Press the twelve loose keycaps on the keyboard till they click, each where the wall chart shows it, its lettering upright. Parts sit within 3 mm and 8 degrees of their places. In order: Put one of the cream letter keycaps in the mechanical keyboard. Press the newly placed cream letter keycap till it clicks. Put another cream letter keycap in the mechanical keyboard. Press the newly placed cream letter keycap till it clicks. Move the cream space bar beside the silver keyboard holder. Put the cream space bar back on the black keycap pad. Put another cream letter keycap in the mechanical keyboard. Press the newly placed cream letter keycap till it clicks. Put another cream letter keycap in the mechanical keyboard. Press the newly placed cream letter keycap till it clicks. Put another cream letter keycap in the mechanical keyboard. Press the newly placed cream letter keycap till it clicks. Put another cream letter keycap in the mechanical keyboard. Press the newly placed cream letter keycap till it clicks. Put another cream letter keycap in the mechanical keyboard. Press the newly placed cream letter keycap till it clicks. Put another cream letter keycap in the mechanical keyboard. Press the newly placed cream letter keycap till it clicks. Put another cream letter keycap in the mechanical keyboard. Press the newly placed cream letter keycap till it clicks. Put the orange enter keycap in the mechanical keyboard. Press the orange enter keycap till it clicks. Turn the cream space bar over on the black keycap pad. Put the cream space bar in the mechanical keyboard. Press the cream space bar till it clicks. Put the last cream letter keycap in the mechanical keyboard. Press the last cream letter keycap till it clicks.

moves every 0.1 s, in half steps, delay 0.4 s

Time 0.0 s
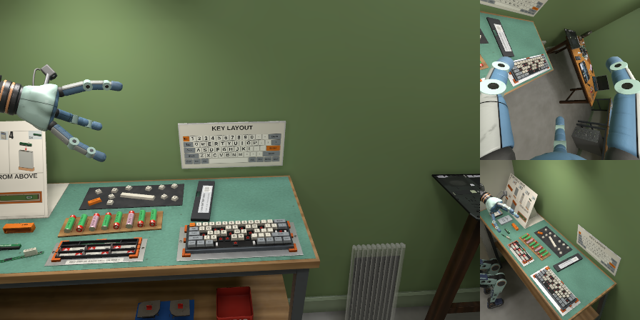C530 R430571420584544533552457427142t500418647i571541647m429541647e305528352

hold
B500499500
B501495500
B501489500
B502484500
B503480500
B503476500
B504472500
B504469500
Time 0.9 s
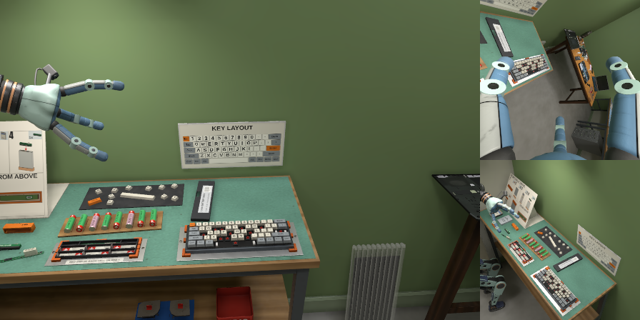C530 R431571420584543533552456427142t500418647i571541647m429541647e308529352

B505466500
B505465501
B505464501
B504465500
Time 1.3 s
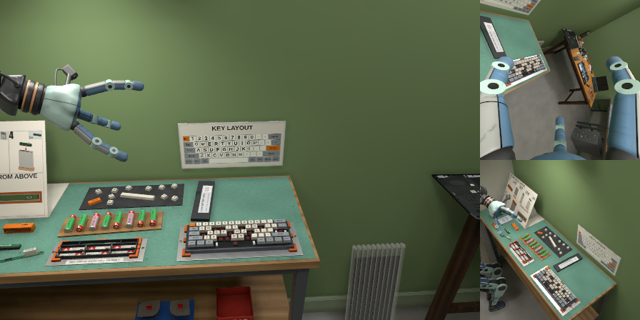C530 R442571419584543533552456426142t500418647i571541647m429541647e318528352

B504465500
B505466500
B505469500
B504471500
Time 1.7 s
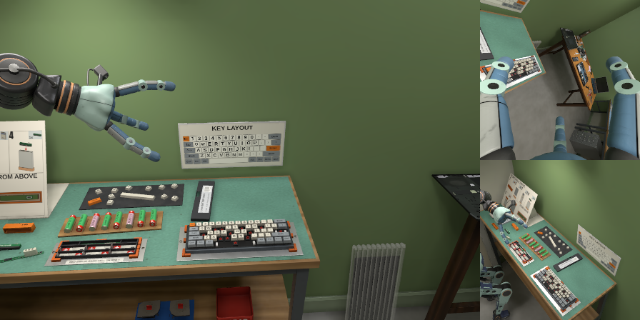C530 R458571420584544534552456427142t500418647i571541647m429541647e334528352

B503474500
B503478500
B502483500
B502488500
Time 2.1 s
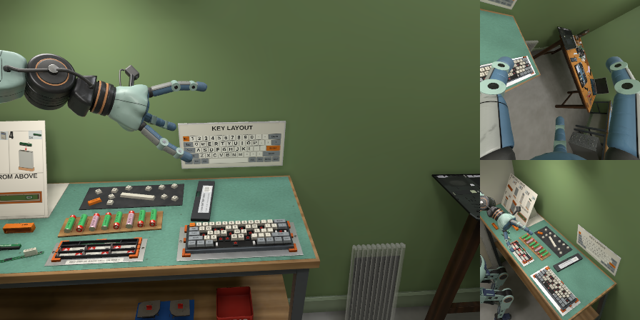C530 R473571420584544534552457427142t500418647i571541647m429541647e349528352

B501492500
hold
hold
hold
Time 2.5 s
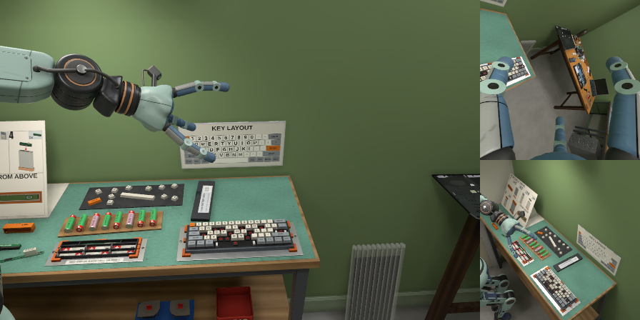C530 R483571419583544534552457427142t500418647i571541647m429541647e359528352

hold
hold
R494502509500496500500t500507500i494497500m506497500
R483504521498494501500t500512500i490494500m510494500
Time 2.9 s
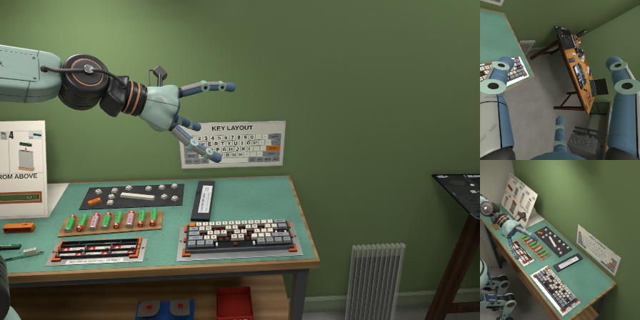C530 R485571419584544534552457427142t500418647i571541647m429541647e361528352

R474506530498490504500t500511500i490494500m510494500
R468510538496486505500t500509499i491495499m509495499
R458514548494484506500t500506500i491495500m509495500
R447518557493480507500t500505500i490495500m510495500
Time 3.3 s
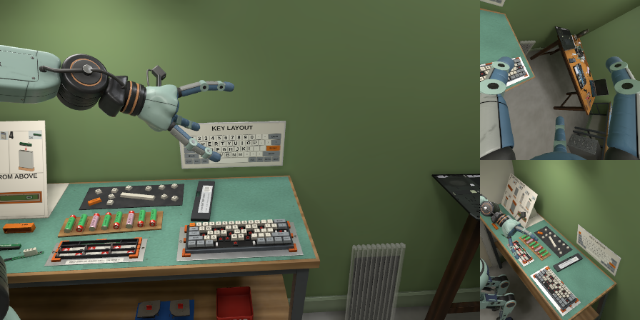C530 R484571420583544535553456427142t500420647i569540647m431540647e361528351

R438526561490476509500t500505500i490494500m510494500
R432532563485474510500t500507500i490494500m510494500
R433540565480474513500t500508500i490494500m510494500
R435548565474474515500t500508500i490494500m510494500
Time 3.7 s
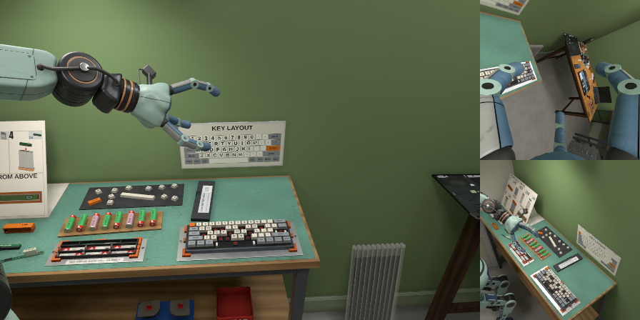C530 R477573428578547541561456434115t500434647i556532647m444532647e363528348

R447554567470474516500t500508500i490494500m510494500
R457562568466474518500t500508500i490494500m510494500
R468566570465476519500t500509500i489494500m511494500
R477570569463478520500t500511500i489494500m511494500
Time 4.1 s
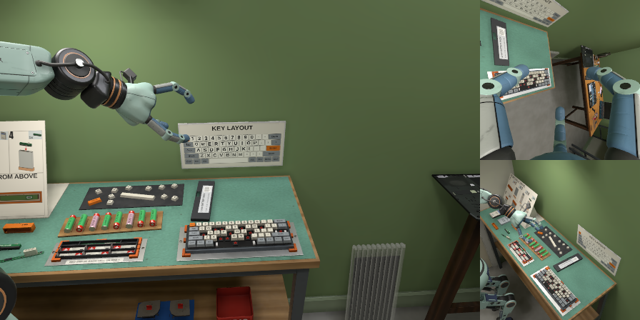C530 R463580442566558548575455451091t500442647i544526647m456526647e369527345

R484574569466478521500t500512500i490494500m510494500
R488576568468480521500t500512500i495497500m505497500
R490578564472480519500t500512500i497498500m503498500
R493580561473482518500t500503499i498499499m502499499
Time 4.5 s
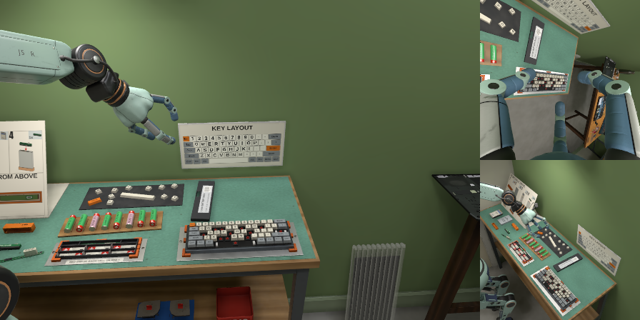C530 R452594457550576541587456478066t500452647i532519647m468519647e381525357

R495584557476482518500t500507498i489493496m511493496
R494588555479482519500t500505500i499500500m501500500
R495586549482484517500t500507498i493496497m507496497
R492592546484484516500t500502501i505503502m495503502
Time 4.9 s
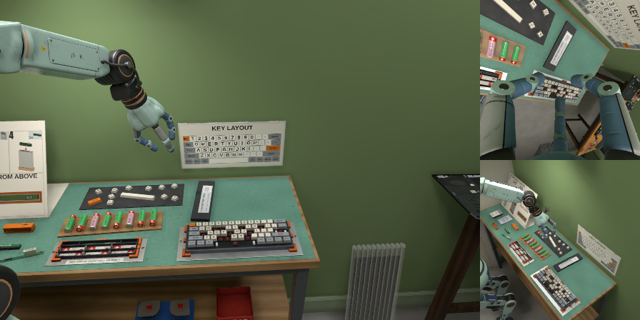C530 R449611471532591526594467502043t500467647i524514647m476514647e392530380

R492592539487486516500
R494590533488488515500i505503502m495503502
R495586528489490512500
R495580521492492510500
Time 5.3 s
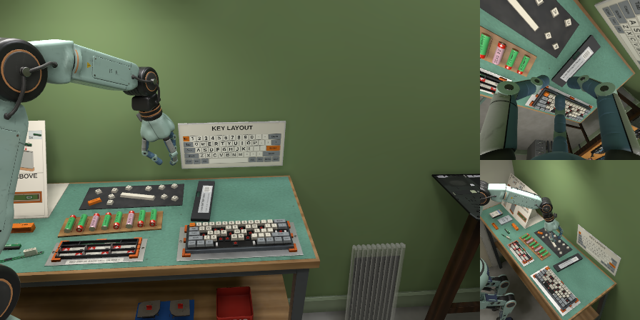C530 R447630483516598512596482519030t500474646i518511645m482511645e402540401

R495568513496494508500
R497554507499496506500
R499540503499496503500
R498528501
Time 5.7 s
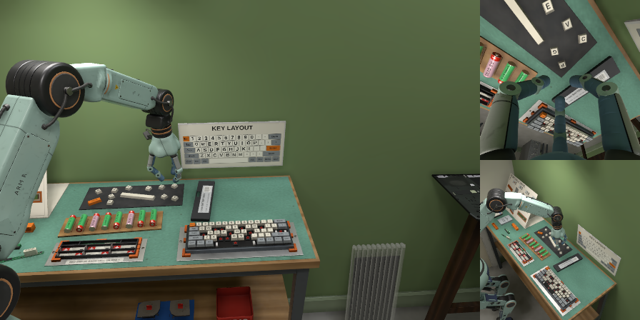C530 R445650490505600503595495530036t500474647i522513647m478513647e409554416

R497514499
R500502500
hold
R500500500
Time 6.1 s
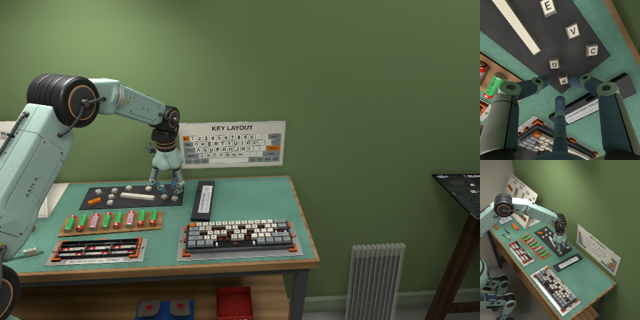C530 R444663492500600500594500533036t500474647i522513647m478513647e412561422

hold
R503502501
R506506501
R506508501
R506508501
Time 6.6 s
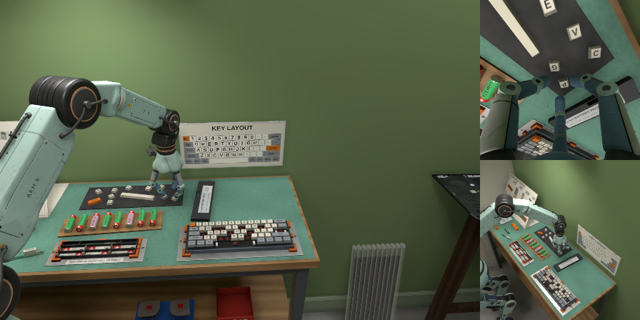C530 R444665493500600500594500534036t500474647i522513647m478513647e412562422

R506510501
R504510499
R504510499
R503508501
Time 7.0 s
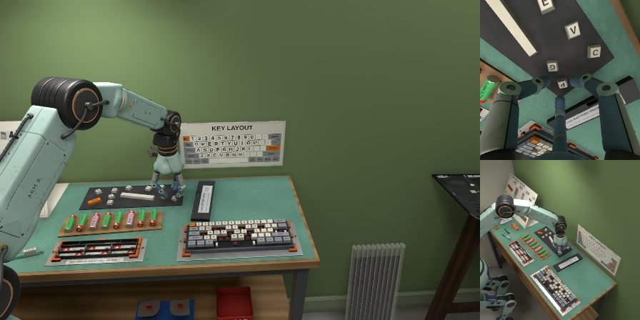C530 R445666493500600500594500534036t500474647i522513647m478513647e412563423

R501506502
R500504500
R500504500
R500504500
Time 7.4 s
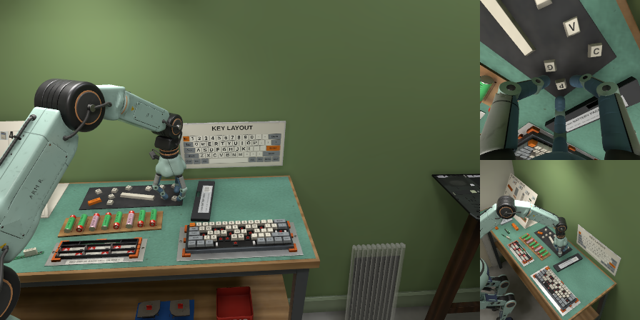C530 R446668493500600500594500534036t500474647i522513647m478513647e413564424

hold
R500502500
R500504500
R500504500
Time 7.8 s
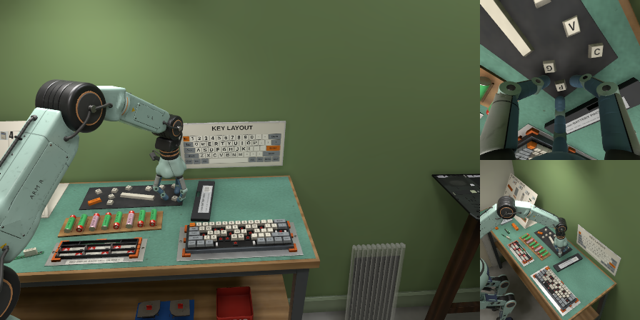C530 R446669493500600500594500534036t500474647i522513647m478513647e414565424

R500504500
R500504500
R500500500
hold
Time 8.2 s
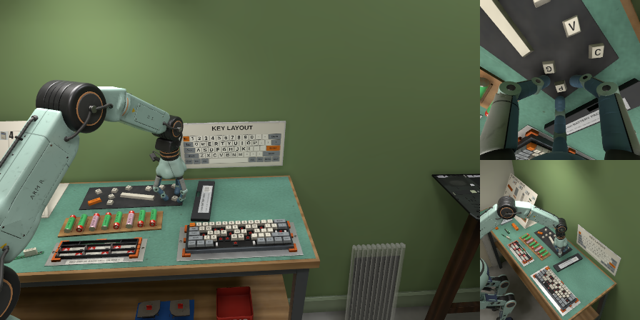C530 R446670493500600500594500534036t500474647i522513647m478513647e414565424

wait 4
Rt500502500i498499500m502499500
Rt500505500i496497500m504497500
Rt500505500m505497500
Rt500505500i495497500m505497500
Rt500505500i495497500m505497500
Rt500505500i495498500m505497500
R499500498t500505500i495497500m505497500
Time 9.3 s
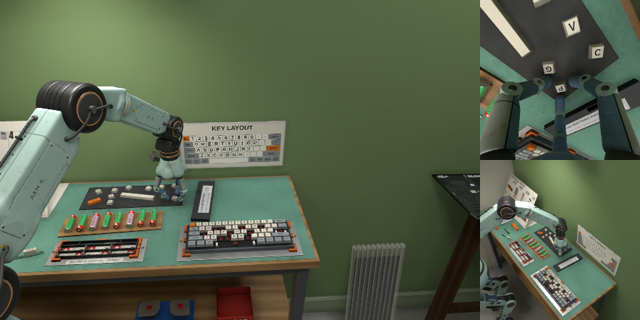C530 R446670493500600500594500534030t500477647i520512647m480511647e414565424

Rt500505500i495497500m505497500
R500500500t500505500i495497500m503499500
Rt500503498i496497497m504498497
Ri495497496m505497496
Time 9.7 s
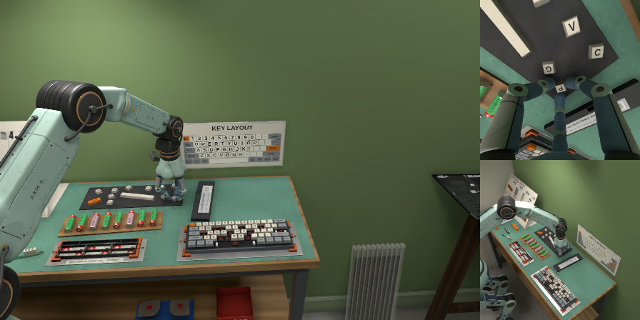C530 R446670493500600500594500534018t500483647i515509647m486508647e414565424

hold
Ri496498498m504497498
hold
hold
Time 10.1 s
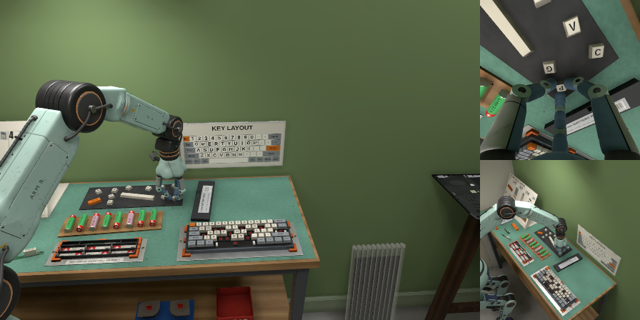C530 R446670493500600500594500534014t500485647i513508647m487508647e414565424

hold
hold
hold
R500480500
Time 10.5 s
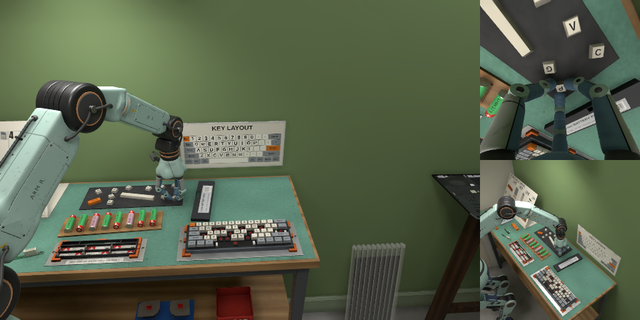C530 R446670493500600500594500534014t500485646i513508646m487507646e414565424

R505460497500498500500
R526442485500486500500
R549434472498470501500
R565446461498452501500
R570468457501438502500
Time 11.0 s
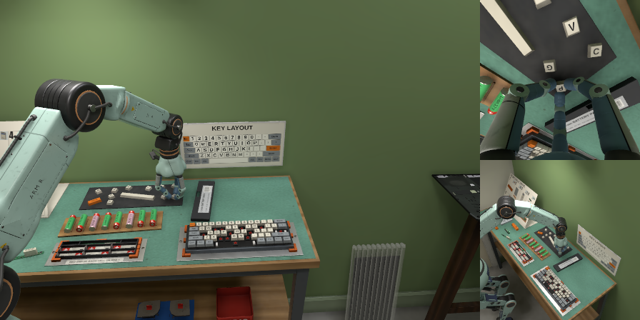C530 R446667493500600500594500534014t500485646i513508646m487507646e413564424

R569482459501432502500
R565490461500430500500
R562496463500430500500
R564500462500430500500i497497498
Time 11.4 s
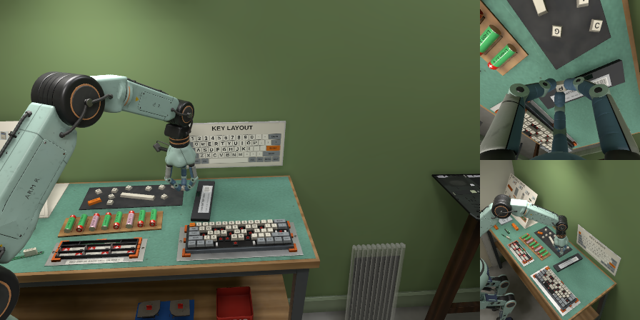C530 R457655486500600500581500558014t500485646i513508646m487507646e416559418

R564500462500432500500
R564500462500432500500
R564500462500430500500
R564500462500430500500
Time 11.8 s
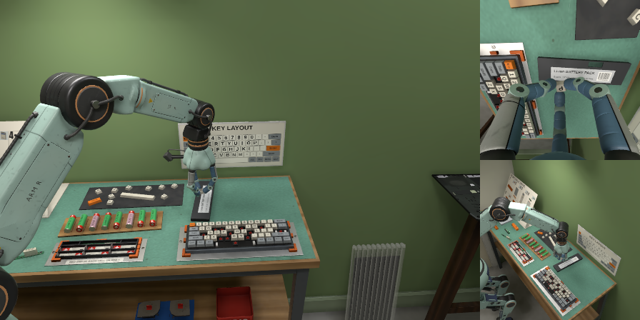C530 R472653477499600500540500592014t500485646i513508646m487507646e422558414

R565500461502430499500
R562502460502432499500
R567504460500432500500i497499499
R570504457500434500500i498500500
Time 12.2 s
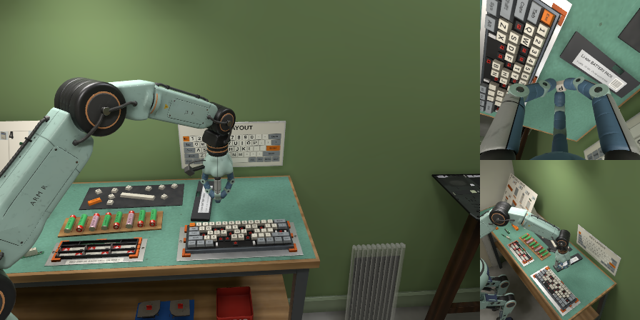C530 R486653469499600500489500599014t500485646i514507646m488507646e429560411

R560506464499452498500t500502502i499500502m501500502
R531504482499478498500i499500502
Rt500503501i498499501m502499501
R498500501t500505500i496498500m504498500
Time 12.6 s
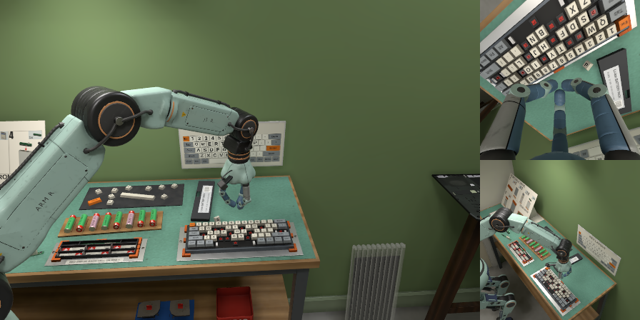C530 R501654460499600500441499580007t500488645i510505645m491505645e436563408

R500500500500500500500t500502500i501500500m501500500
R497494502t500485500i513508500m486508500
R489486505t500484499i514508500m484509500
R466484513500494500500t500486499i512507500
